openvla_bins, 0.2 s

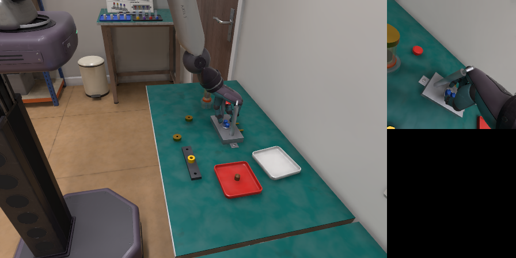R 110 -34 806, -3 85 52, 97 -10 21, 13, tips 15 27 124, 15 66 125, 6 44 67, -10 40 60, -22 40 55. Base. Camera 485, 5 -81 -59

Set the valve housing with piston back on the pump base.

128 124 125 128 128 128 33 128 128 128 128 128 128 129 127 132 128 128 128 129 128 129 128 128 128
